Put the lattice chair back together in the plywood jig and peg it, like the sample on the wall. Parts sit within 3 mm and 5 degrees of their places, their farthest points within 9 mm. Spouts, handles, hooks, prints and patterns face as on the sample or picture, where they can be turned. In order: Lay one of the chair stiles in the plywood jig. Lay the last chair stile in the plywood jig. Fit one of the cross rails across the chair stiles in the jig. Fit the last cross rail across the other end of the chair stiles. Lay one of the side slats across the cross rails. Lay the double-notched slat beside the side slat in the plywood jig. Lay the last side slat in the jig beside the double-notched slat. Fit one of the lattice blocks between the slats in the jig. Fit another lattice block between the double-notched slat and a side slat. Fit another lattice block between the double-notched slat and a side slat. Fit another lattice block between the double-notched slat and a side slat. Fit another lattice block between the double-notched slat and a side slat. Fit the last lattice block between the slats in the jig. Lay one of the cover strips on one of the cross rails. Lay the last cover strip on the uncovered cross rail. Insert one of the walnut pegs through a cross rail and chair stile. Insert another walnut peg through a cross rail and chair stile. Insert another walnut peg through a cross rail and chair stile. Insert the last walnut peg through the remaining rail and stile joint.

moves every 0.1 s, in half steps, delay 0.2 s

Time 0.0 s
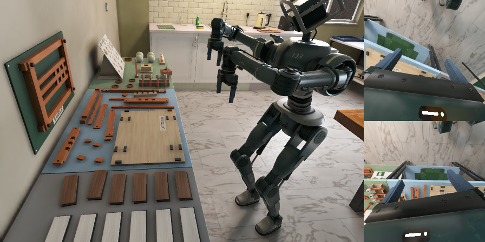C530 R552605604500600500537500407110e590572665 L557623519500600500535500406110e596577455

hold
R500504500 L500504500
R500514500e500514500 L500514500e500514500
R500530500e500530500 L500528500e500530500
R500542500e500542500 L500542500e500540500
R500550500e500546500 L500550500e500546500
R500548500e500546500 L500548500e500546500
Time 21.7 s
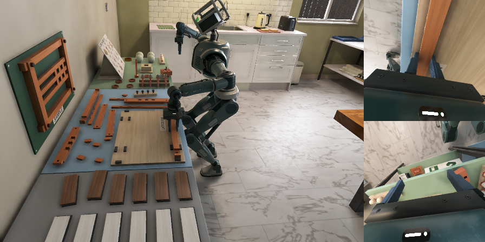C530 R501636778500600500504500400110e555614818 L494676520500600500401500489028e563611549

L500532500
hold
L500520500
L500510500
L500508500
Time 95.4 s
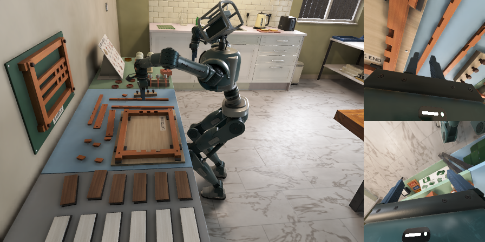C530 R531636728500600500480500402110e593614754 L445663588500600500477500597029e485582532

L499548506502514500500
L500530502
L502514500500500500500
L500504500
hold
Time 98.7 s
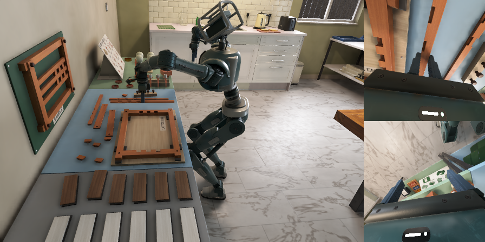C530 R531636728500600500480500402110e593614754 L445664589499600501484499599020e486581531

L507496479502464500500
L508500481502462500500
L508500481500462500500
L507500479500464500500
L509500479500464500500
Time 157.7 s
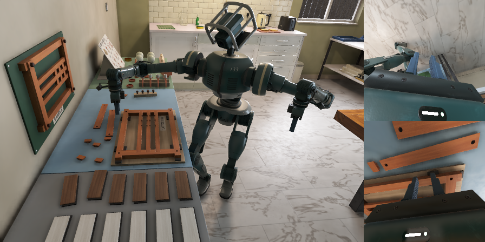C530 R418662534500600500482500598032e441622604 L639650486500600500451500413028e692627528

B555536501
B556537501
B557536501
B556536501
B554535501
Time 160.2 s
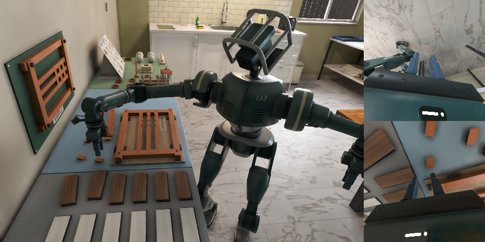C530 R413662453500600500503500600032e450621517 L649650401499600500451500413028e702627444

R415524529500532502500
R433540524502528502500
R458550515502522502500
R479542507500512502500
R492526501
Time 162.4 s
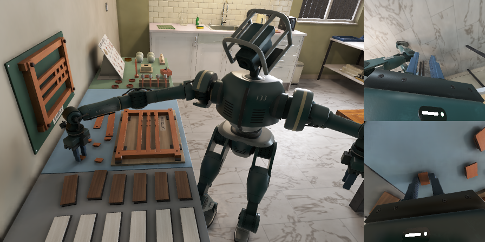C530 R392677460499600500532500595022e452624507 L649650401500600500451500413028e702627444

hold
hold
R500484500
R502466500
R513438504500494500500
R530420512500486500500
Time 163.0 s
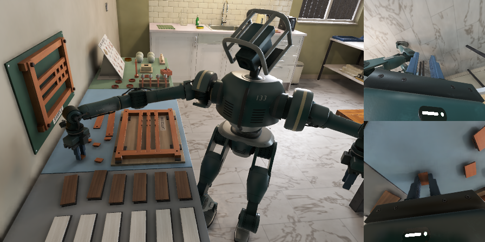C530 R393674460499600500532500595021e451623507 L649650401500600500451500413028e702627444

R555438521500482500500
R576468529500478498500
R589488533500476498500
R597496536500474498500
R601498538500474498500
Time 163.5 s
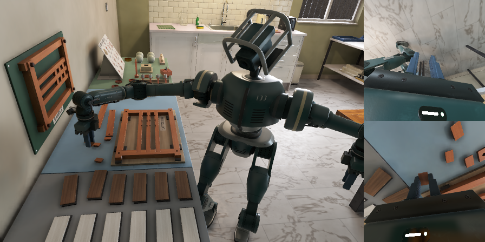C530 R409661466498600500514500599021e450620528 L649650401500600500451500413028e702627444

R599500536500474498500
R597500534502474498500
R591502533501474496500
R565502524500480496500
R538502513500486498500
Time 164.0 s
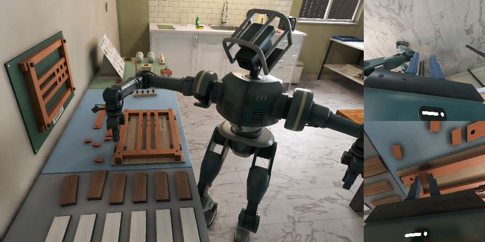C530 R437661477500600500488500599021e455613548 L649650401500600500451500413028e702627444

R517502506
R506500501
hold
hold
hold
B497498492
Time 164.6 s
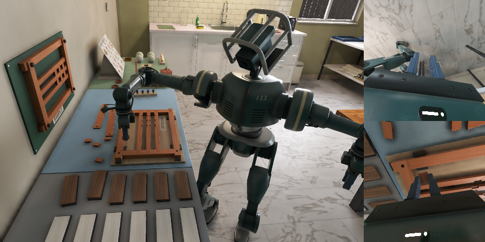C530 R441661478500600500484500599021e456611551 L649650401500600500451500413028e702627444

B491494475
B485490458
B481487447
B480487446
B483489454
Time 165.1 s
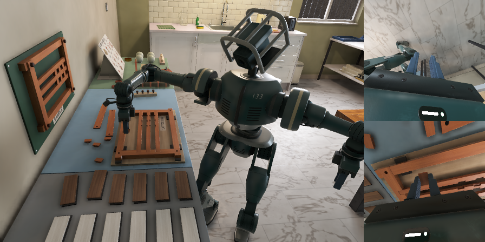C530 R438661506500600500497500600021e461611572 L634650402500600500440500420028e693627438

B489492469
B496497487
hold
hold
hold
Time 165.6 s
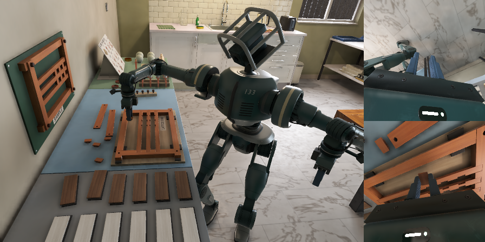C530 R438661522500600500505500600021e468611590 L625650403500600500434500425028e685627433

hold
hold
R510500501502498500500
R525500503506496497500
R553500506511492493500
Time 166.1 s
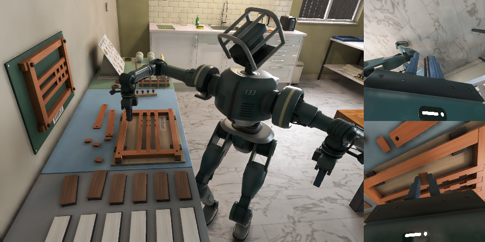C530 R438661522500600501504499600021e468611590 L625650403500600500434500425028e685627433

R582500508515488490500
R598500508517486488500
R598504510518486486500
R582518508517488488500
R557532505511490491500
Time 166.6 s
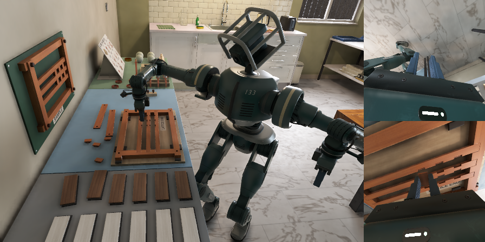C530 R462662524509598517491484598021e467611589 L625650403500600500434500425028e685627433

R531532502
R510522501502498498500
R502512500
hold
hold
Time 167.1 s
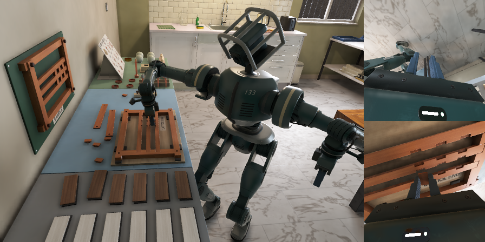C530 R468668525512597521487481597021e466613588 L625650403500600500434500425028e685627433

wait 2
R500510500
R498520500
R496516499498500502500
R492508497499500506500
R492506499498500512500
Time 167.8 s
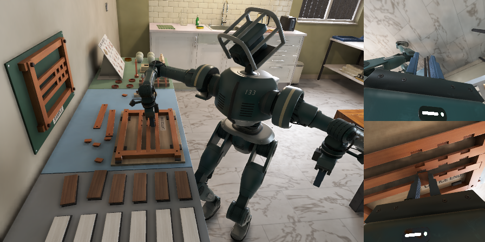C530 R467671524511597520487481597021e466613588 L625650403500600500434500425028e685627433

R494508497498498518500
R495508493498498518500
R495506491498500512500
R495506493
R495510493494500503500
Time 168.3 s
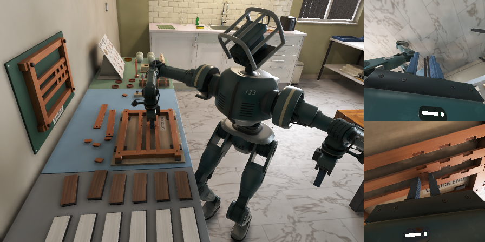C530 R467672524500598520488480597021e466613588 L625650403499600500434500425028e685627433

R493514495482500500500
R492518497471500497500
R492520499474500499500
R492522501482500500500
R496514502
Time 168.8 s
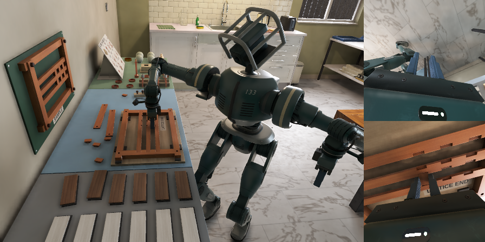C530 R467673524500600506488494599021e473606595 L626650403499600500434500425028e685627434

R502506502
hold
R502506502
hold
hold
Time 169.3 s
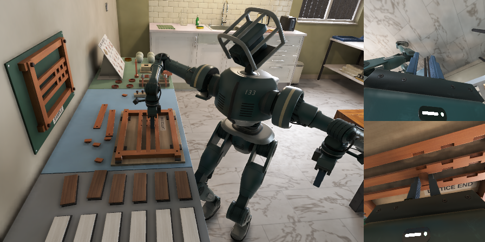C530 R467673524500600500489500599021e474604597 L625650403499600500434500425028e685627433

R502506502500500500510
R502506502500500500508
hold
hold
hold
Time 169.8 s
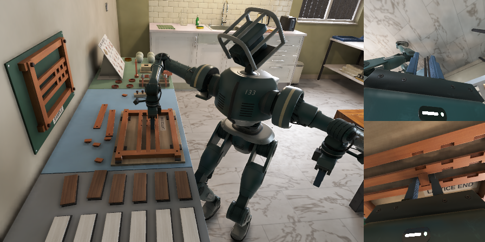C530 R467674524500600500489500599029e475604597 L625650403500600500434500425028e685627433

hold
hold
hold
R500498498
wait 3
R500484500
R498464496
R486452482500502498500
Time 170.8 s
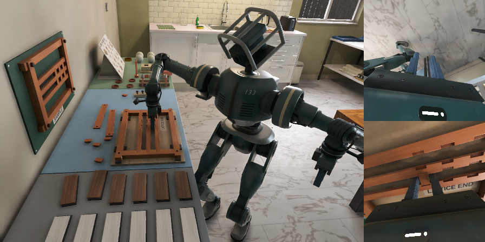C530 R467672524500600500489500599029e475604597 L625650403500600500434500425028e685627433

R471452463500506498503
R452470439500510500500
R438490423500512500500
R433502414500512500500
R433502414500512500500e454550405
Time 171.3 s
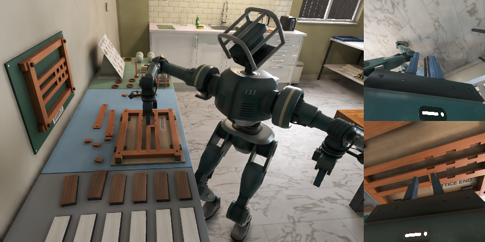C530 R457662511500600500495500600032e465614586 L625650403500600500434500425028e685627433

R431502414500512500500
R429502412500510502500
R431504414500510502500
R431502414498512502500
R429502414498512502500
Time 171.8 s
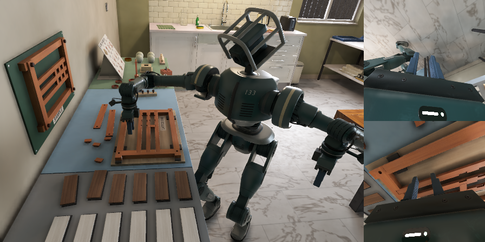C530 R440663490500600500504500600032e455625558 L625650403500600500434500425028e685627433

R429504414500510502500
R431506412500510502500
R433512416498512502500
R443532432499510504500
R456550451500508504500
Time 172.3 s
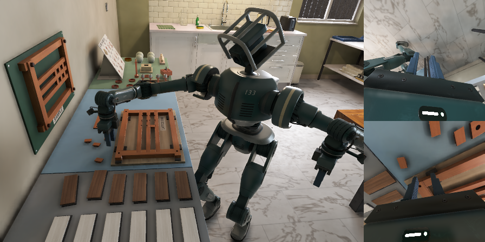C530 R421663465500600500515500599032e456624527 L625650403500600500434500425028e685627433

R472546473
R489530491
R494516501
hold
hold
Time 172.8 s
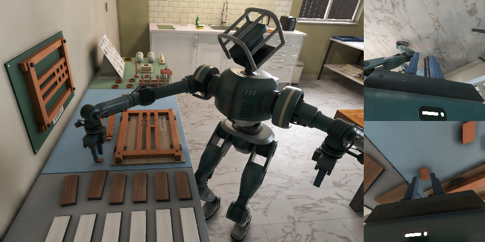C530 R413672456499600500520500598032e459624516 L625650403500600500434500425028e685627433

hold
hold
R500502502
R500504502
R500514500498502500500
R500522500
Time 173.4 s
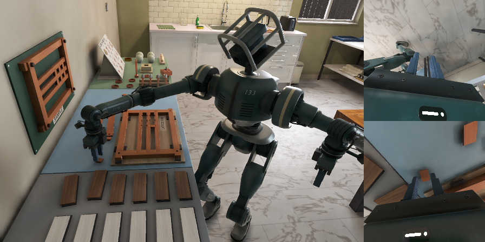C530 R413673456499600500520500598032e459625516 L625650403500600500434500425028e685627433

R500520502500500500500
R500514500
R500508500
hold
hold
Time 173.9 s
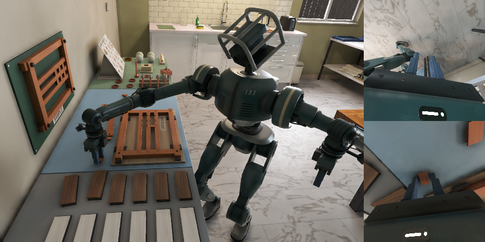C530 R413677456498600499520501598032e459627517 L625650403500600500434500425028e685627433

R500500500500500500480
hold
hold
hold
hold
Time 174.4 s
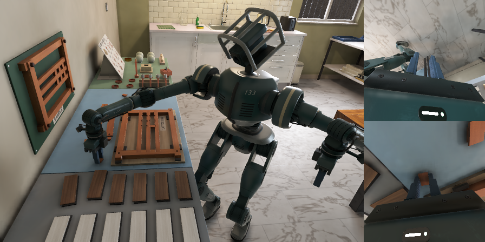C530 R413677457498600499520501598021e459627517 L625650403500600500434500425028e685627433

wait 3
R500484500
R500466502
R508440513502498500500
R518424528504494498500
R533442552503492496500
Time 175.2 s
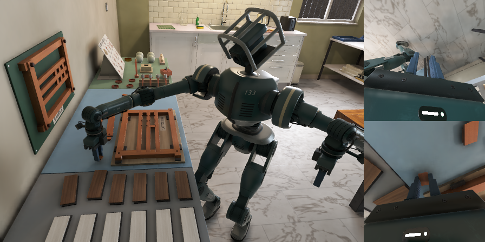C530 R414668459498600500519500598021e458624519 L625650403500600500434500425028e685627433

R548472575505490495500
R555492588507488495500
R557496590509488493500e490496596
R557500590509488493500e495486593
R557500590509488493500e503492590
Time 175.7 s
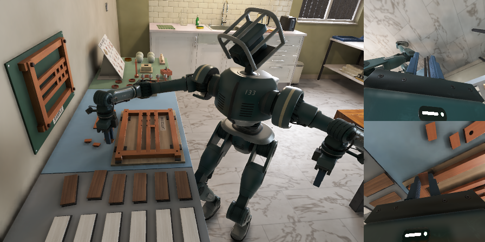C530 R428662480502600507509493599021e454624542 L625650403500600500434500425028e685627433

R559502589509488491500
R559500589507490491500
R557500590507490493500
R557500590507488493500
R557500590509488491500
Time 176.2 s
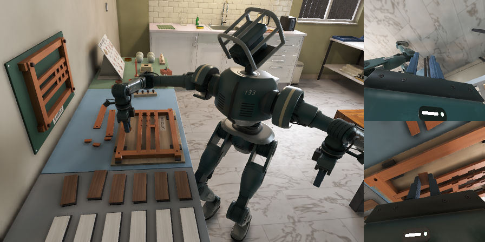C530 R444662505507599514497486599021e457621567 L625650403500600500434500425028e685627433

R555502586507490491500
R545516567505490493500
R530526547505492495500
R515528526
R505522509500498498500
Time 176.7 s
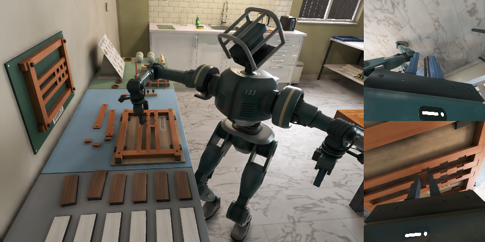C530 R456665522511597520488481597021e464615585 L625650403500600500434500425028e685627433

R500512502
R500504500
hold
hold
hold
R498510498
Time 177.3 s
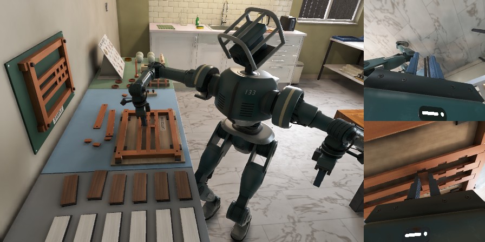C530 R457668523511597520487481597021e465614586 L625650403500600500434500425028e685627433

R498520498
R494516499500500502500
R492508499501500506500
R494506497500498514500
R494508497497498521500
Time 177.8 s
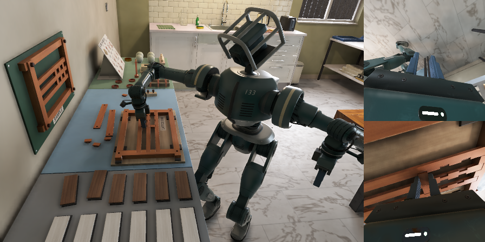C530 R456671523509597521487481597021e465615585 L625650403499600500434500425028e685627433

R493508495496500519500
R495506491498500512500
R493508491
R493512495494500503500
R492514497482500500500
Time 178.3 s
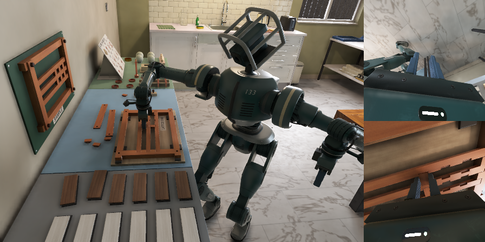C530 R456672522498598520488480597021e465615586 L625650403499600500434500425028e685627433

R490516497472500499500
R490520499476500499500
R490520501484500500500
R496514500492500501500
R502506502
